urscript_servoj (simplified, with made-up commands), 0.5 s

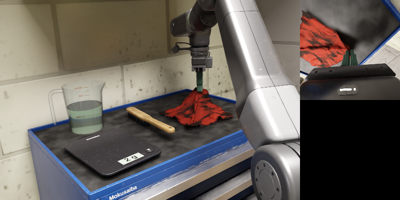R joints 16 51 47 0 82 -66, 667 -247 63, 0 0 -100, 77 -64 -1, 3. Torso joints 458. Camera -206 386 343, 86 -42 -28, -45 -89 -6
servoj([0.2871, 0.8889, 0.8251, 0.0009, 1.4310, -1.1586])
rq_move(249)
set_torso([0.458])

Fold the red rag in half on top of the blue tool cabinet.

servoj([0.2727, 1.1233, 0.4311, 0.0003, 1.5860, -1.1444])
rq_move(242)
